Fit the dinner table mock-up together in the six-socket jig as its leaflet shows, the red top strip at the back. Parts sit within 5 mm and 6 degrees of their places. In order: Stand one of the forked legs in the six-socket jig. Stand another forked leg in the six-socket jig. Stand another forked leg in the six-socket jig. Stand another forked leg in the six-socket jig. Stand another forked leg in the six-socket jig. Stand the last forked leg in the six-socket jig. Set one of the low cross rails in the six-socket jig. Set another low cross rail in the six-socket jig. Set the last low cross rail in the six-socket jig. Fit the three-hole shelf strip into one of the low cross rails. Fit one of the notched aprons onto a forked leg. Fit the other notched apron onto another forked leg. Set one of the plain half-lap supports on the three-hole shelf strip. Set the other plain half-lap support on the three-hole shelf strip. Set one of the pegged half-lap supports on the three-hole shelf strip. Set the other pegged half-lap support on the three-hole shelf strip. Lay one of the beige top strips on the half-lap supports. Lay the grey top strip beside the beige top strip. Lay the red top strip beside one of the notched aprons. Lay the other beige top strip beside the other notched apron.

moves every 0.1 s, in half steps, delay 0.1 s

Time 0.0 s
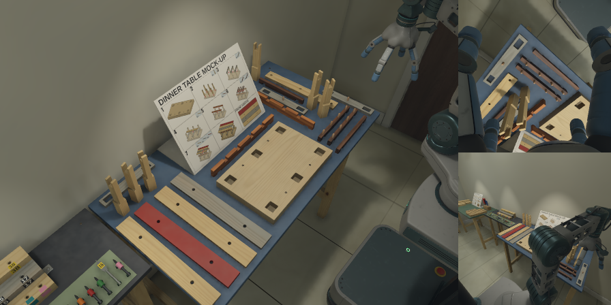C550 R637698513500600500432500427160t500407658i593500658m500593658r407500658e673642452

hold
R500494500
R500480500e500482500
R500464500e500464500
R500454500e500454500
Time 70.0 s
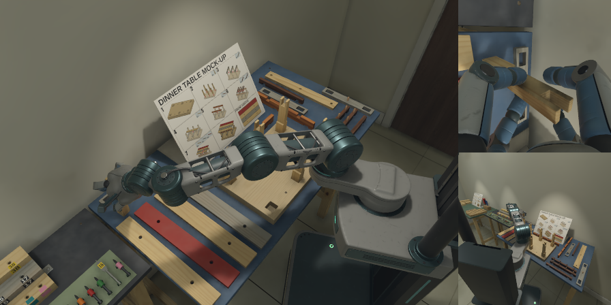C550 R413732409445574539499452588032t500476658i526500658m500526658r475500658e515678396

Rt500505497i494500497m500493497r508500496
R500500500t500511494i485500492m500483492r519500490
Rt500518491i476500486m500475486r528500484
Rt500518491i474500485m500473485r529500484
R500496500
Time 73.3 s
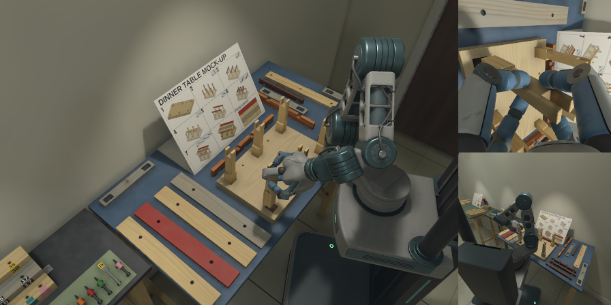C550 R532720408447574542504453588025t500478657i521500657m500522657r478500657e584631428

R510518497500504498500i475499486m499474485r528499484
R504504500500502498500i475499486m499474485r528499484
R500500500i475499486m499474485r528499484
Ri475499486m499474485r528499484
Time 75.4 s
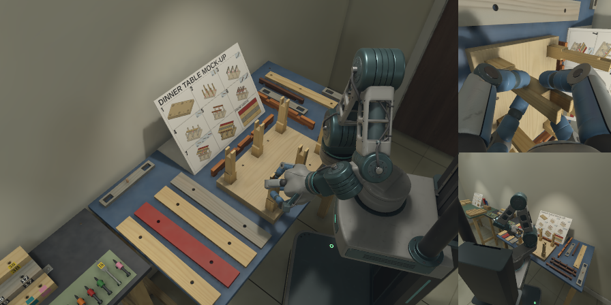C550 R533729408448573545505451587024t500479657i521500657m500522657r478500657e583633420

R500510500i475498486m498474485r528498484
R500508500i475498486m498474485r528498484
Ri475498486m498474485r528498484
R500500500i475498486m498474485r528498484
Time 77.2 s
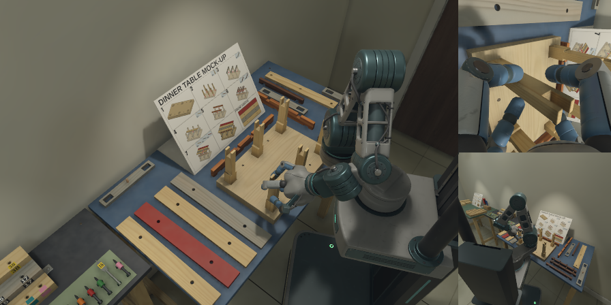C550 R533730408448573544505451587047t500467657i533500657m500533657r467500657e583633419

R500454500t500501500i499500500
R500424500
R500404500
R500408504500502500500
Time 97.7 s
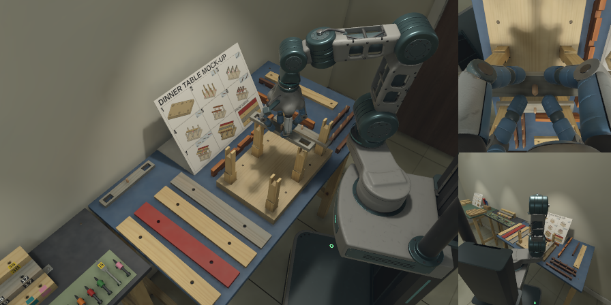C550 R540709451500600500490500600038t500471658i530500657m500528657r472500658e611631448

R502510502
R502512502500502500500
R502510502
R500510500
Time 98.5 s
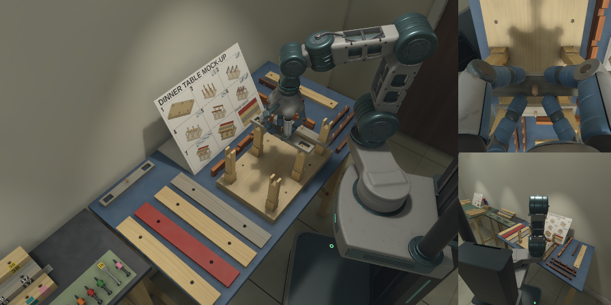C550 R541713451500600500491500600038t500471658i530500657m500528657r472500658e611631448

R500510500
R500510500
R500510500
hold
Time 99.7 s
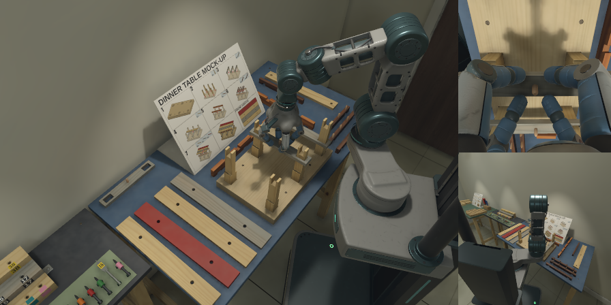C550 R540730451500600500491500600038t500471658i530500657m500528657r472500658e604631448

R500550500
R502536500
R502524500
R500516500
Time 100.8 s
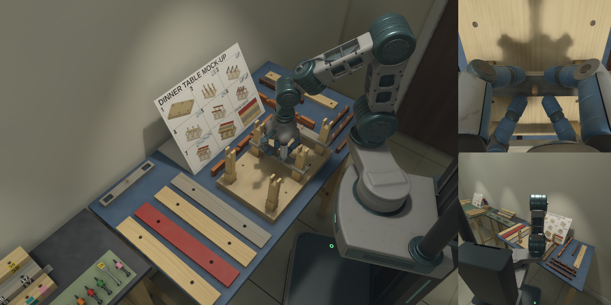C550 R541740451500600500491500600038t500471657i530500657m500528657r472500658e598631449

hold
Rt500506497i493500497m500493497r509500496
Rt500499499i501500500m500502500r499500499
Rt500495500i504500501m500506501r494500500
Ri505500501m500507501r493500500
Rt500495501i505500501m500507501r492500501
Rt500498500m500503500r497500500
Ri501500500
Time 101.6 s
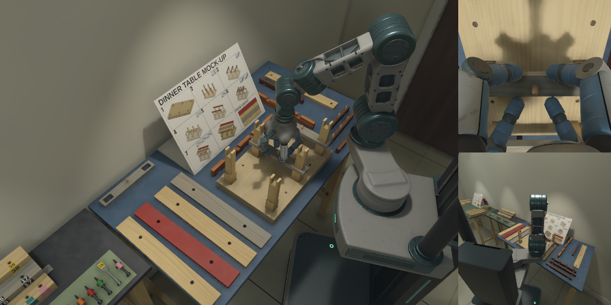C550 R541740451500600500491500600050t500465658i535500658m500535658r465500658e598631449

R500490500r501500500
R498462498
R492432496502500502500
R480410493
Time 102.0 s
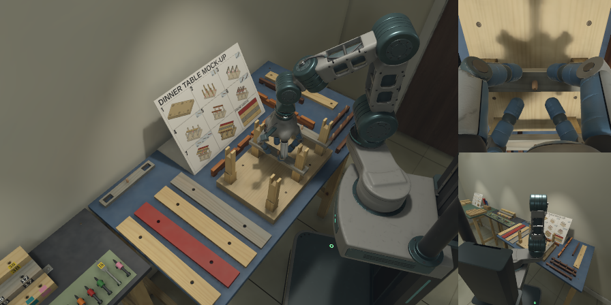C550 R540735451499600500491500600050t500465657i535500658m500534658r466500658e600631448

R465400486502500502500
R447406479504500504500
R430422472508500506500
R412444465508500508500
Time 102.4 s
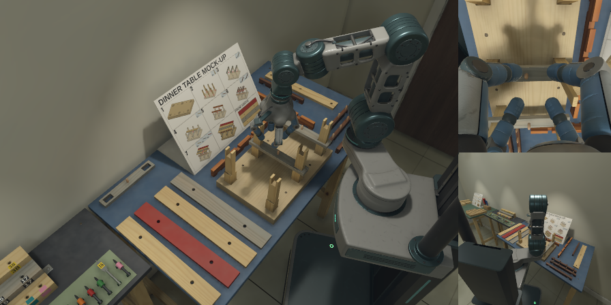C550 R530713447495600503492496600050t500465657i535500658m500534658r466500658e603631447

R398462460509500511500
R392472460509500511500
R392476462511498511500
R390482465511498513500
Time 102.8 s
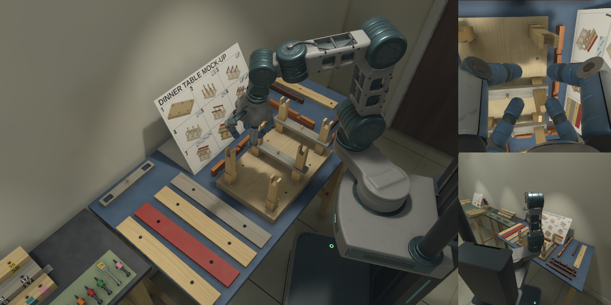C550 R511707440489599508492491599050t500465657i535500658m500534658r466500658e590631444

R390490467511500513500
R387502473509500513500
R387516479509500513500
R390534490511500513500
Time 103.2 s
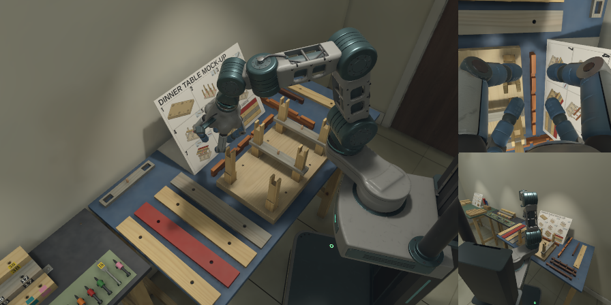C550 R485706434481597516493483598050t500465657i535500658m500534658r466500658e566634434

R394546496511500513500
R397554506509500513500e419540477
R399556514509498513500e423546483
R400558524509498513500
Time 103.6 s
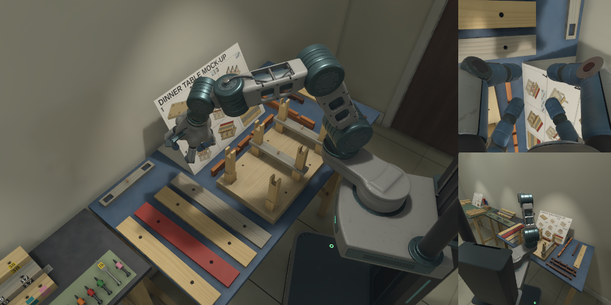C550 R463716435474594522494476597050t500465657i535500658m500534657r466500658e549642428

R402558530509498513500
R407558541509500513500
R413560549509500513500
R421566553509498513500
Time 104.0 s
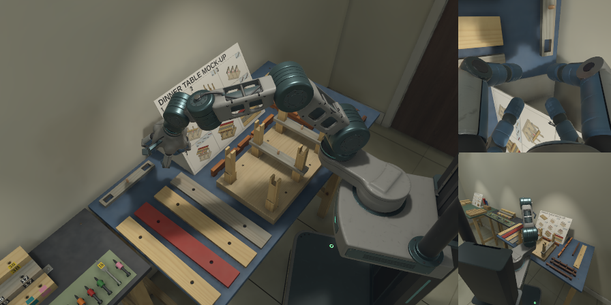C550 R444728443468590528496469595050t500465657i535500658m500534657r466500658e533653427

R427572556507498512500
R432576560507500512500
R440572559507500510500
R455562547506498508500
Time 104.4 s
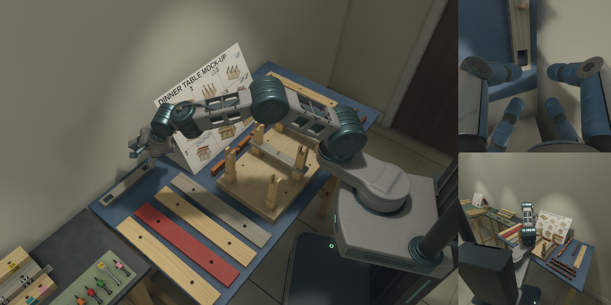C550 R429743454462587532498464593050t500465657i535500658m500534657r466500658e522666429

R472544532504498506500
R487522517
hold
R498500500502500502500
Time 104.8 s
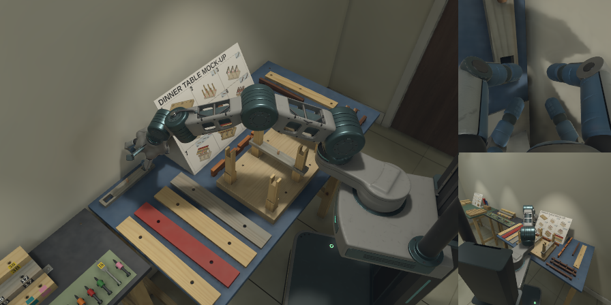C550 R425749459460585533498463593050t500465657i535500658m500534657r466500658e519671431

hold
R500500500
Rt500503500i496500500m500496500r504500500
Rt500504500i495500500m500495500r505500500
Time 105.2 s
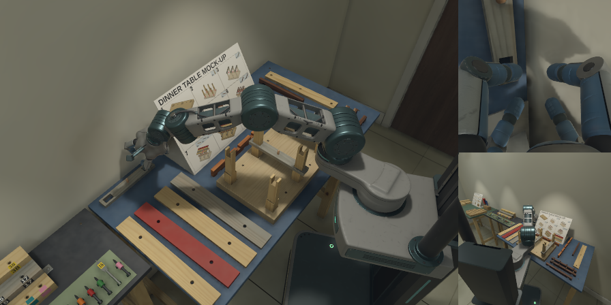C550 R425749459459585534499462593049t500466657i534500658m500534657r466500658e519671431

Rt500504500i495500500m500495500r505500500
Rt500504500i495500500m500496500r504500500
Rt500501500i497500499m500497499r503500499
Rt500505498i492500497m500492497r508500497
Rt500501500i498500500m500498500r502500500
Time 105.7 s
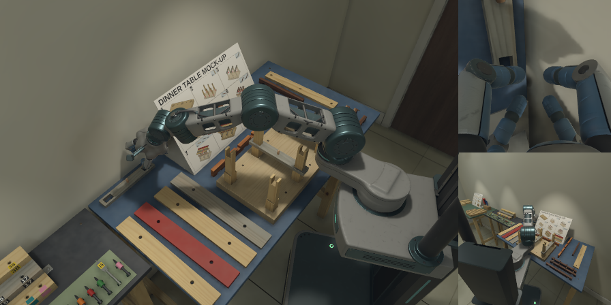C550 R425749459459585534499462593039t500470657i528500657m500528657r472500657e519671431

R500512500t500504499i494500498m500494498r506500498
R502528500t500506498i490500496m500491496r509500496
R502536500t500500501i503500501m500503501r497500501
R502532500
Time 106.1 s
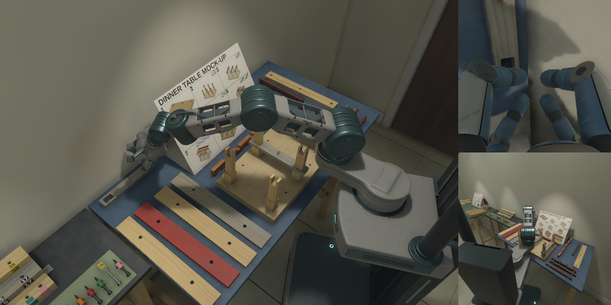C550 R426752459459585534499462593025t500476655i520500654m500520654r480500654e518673431

R500524500
R500520500e502516504
R508512494m500501501
R517504487
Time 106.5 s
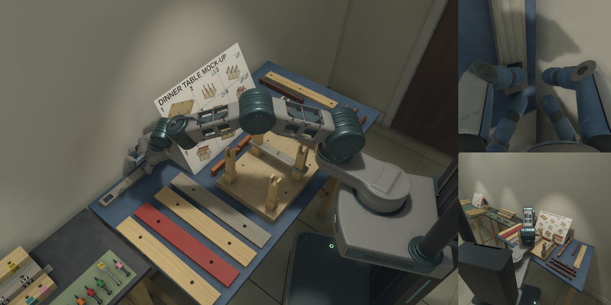C550 R426757459459585534499462593035t500473658i527500657m500527657r473500657e518675431

R525502479
R527502478500498500500t500499500
R529502478
R527500480
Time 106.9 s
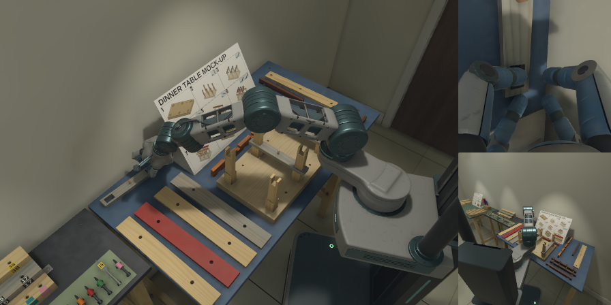C550 R430758455459585534499462593035t500474657i527500657m500528658r473500657e521672430

R517492485t500498501
R506484494t500498501
R500476500t500499500
R500476500
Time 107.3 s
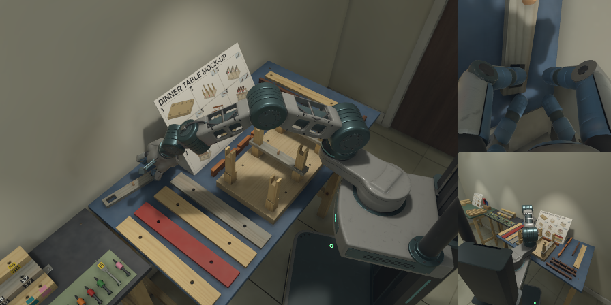C550 R434756452459585534498462593036t500472658i527500657m500528658r473500657e524668429

R500484500t500501500
hold
hold
hold
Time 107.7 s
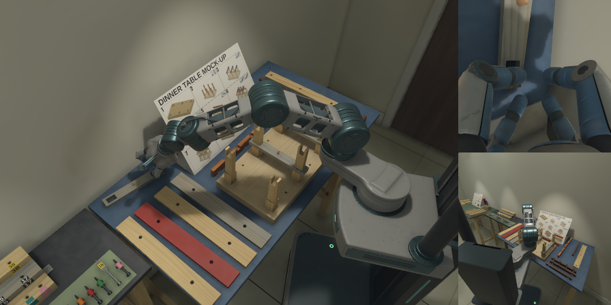C550 R434753452459585534498462593036t500473658i527500657m500528658r473500657e524667429

R500472500t500497500i503500500m500503500r497500500
R500442500t500495500i505500500m500505500r495500500
R500414500
R500402502
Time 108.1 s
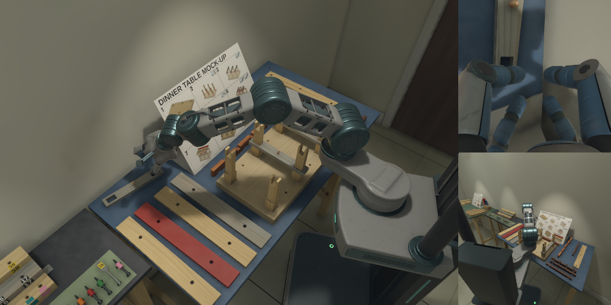C550 R434742452458585534498462593043t500469658i531500657m500531658r469500657e527662429

R500394500
R500392500
R500392500
R500398500
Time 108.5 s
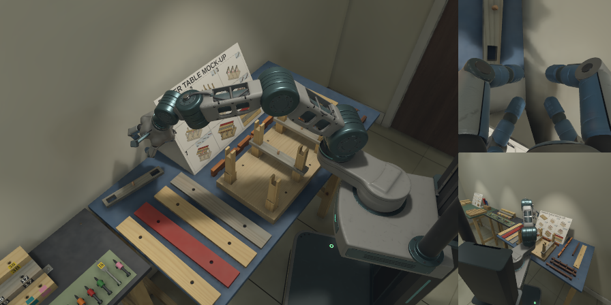C550 R434720452458585533498462593045t500468658i532500657m500532658r468500657e530654428

R500416498
R500438500
R498468500
R500490500500502500500
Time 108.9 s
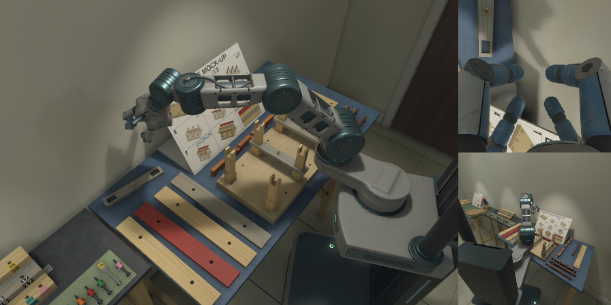C550 R434707452458585533498463593045t500468658i532500657m500532658r468500657e530651426

R500500500
hold
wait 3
B500500505
B500500513
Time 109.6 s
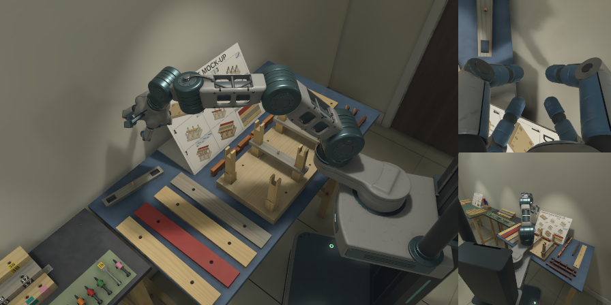C550 R434706452459585534499463593045t500468658i532500657m500532658r468500657e530651425

B500500523
R498500496 B500500533
R498500496 B500500541
R500500496 B500500549
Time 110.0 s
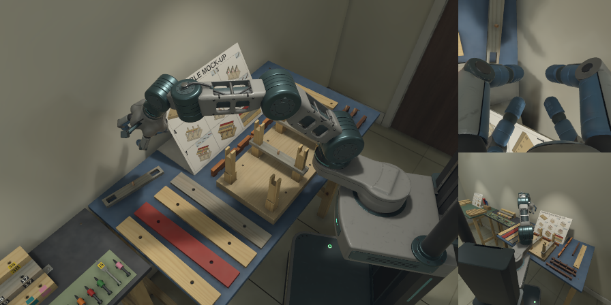C550 R431706440457585531493463593045t500468658i532500657m500532658r468500657e529651419

B500500556
B501500562
R500498498500498500500 B501500567
B501500573
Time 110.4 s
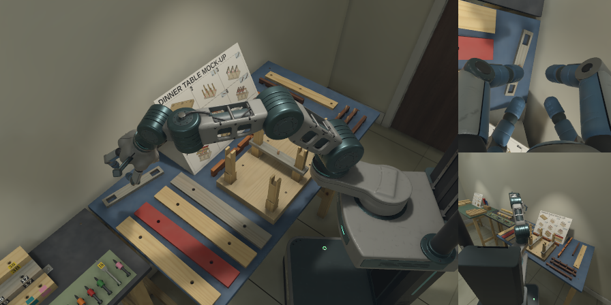C550 R428706407452585523478463590045t500468658i532500657m500532658r468500657e527651403

B500500577
R500500498 B500500580
B501500581
R500500500 B501500581
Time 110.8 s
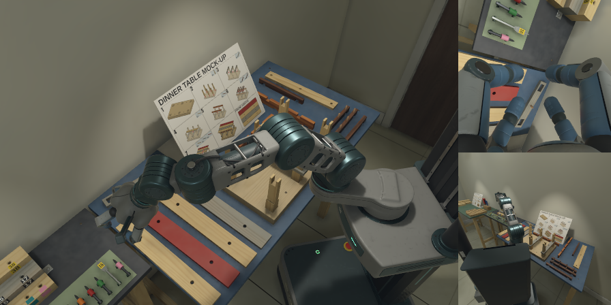C550 R433706361448585511457463582045t500468658i532500657m500532658r468500657e530651380

B501500581
B501500580
B501500577
B501499573
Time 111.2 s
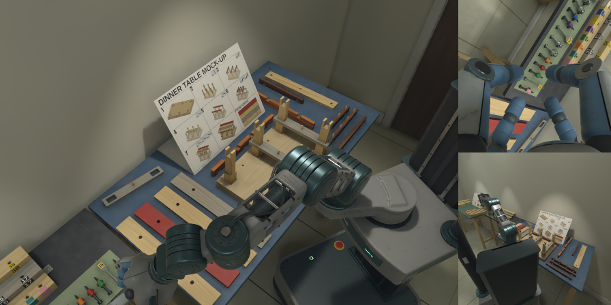C550 R449706315447585499438463569045t500468658i532500657m500532658r468500657e539651357

B501499568
B501499563
R498500502 B501499556
B501499548
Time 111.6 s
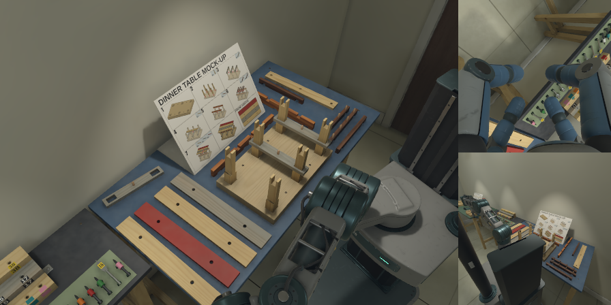C550 R471706279448585488425463555045t500468658i532500657m500532658r468500657e551651340

B501499540
R498500502 B501499531
B500499522
R498500504 B500499513
